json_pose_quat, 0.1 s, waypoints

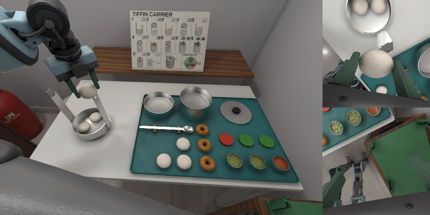R 368 -342 317, 0 0 -100, 0 -100 0, 110. L 443 346 261, 1 3 -100, 84 -54 -1, 54. Base. Head 16 49. Camera 178 21 573, 63 18 -76, 27 -96 0
{"right": {"position": [0.368, -0.342, 0.317], "rotation": [0.002, 1.000, 0.000, 0.000], "gripper": 0.110}, "left": {"position": [0.443, 0.346, 0.261], "rotation": [0.011, -0.876, -0.482, -0.013], "gripper": 0.054}, "base": [0.000, 0.000, 0.000], "head": [0.275, 0.863]}

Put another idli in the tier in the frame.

{"right": {"position": [0.368, -0.341, 0.318], "rotation": [0.000, 1.000, 0.000, 0.000]}, "left": {"position": [0.441, 0.396, 0.262], "rotation": [0.018, -0.864, -0.503, -0.030], "gripper": 0.052}, "head": [0.262, 0.862]}
